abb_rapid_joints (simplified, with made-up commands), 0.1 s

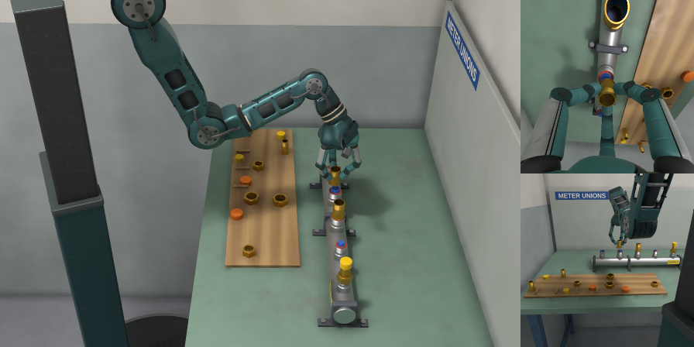R joints 10 15 101 -22 -82 -148, 497 -116 975, 0 0 -100, -70 71 0, 22, tips 0 -19 152, 17 10 152, -17 10 152. Torso joints 811. Base. Camera -158 -1288 1960, 29 75 -60, 93 -36 0
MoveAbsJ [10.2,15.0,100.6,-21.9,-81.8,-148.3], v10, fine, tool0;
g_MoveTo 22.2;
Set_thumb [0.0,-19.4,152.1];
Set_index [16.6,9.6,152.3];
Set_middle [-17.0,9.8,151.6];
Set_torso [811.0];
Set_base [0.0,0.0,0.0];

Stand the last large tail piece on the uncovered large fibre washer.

MoveAbsJ [10.9,15.2,100.0,-21.7,-81.1,-148.7], v60, fine, tool0;
g_MoveTo 7.5;
Set_thumb [0.0,-9.7,148.2];
Set_index [4.8,1.7,146.4];
Set_middle [-6.2,2.9,146.1];
Set_base [0.2,0.0,0.0];
